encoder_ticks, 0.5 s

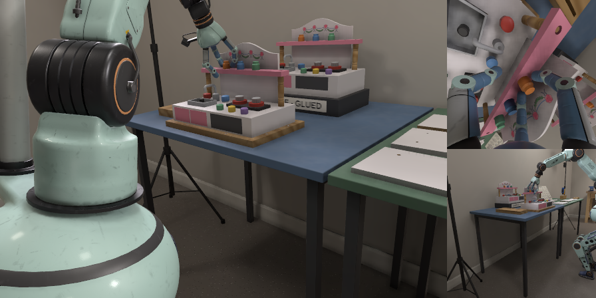R joints -38 29 75 -31 48 53, 565 344 950, 46 1 -89, 89 -1 46, 51, tips 0 -45 147, 24 14 147, -24 14 147. Torso joints 155. Base. Camera -242 -501 1060, 64 70 -32, 72 -69 -7
1620,2378,2898,1699,2591,2654,51,0,-45,147,24,14,147,-24,14,147,155,0,0,2048

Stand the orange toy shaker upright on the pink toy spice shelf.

1614,2362,2899,1703,2607,2650,52,0,-45,147,25,14,148,-24,14,147,155,0,0,2048
